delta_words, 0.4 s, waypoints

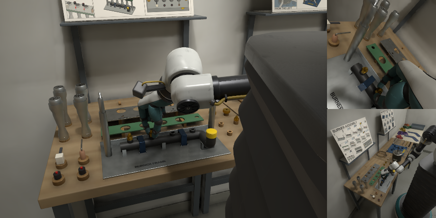R -40 338 552, -1 100 -1, -64 0 77, 3, tips 15 33 124, 17 59 125, 6 44 64, -9 41 57, -21 41 52. Base. Camera 393, -1 44 90, 100 2 0

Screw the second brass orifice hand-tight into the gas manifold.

R right 0 cw 51 tipright 1 close 3t501508497i501490497m500501499r499503498l500500500 B500500500
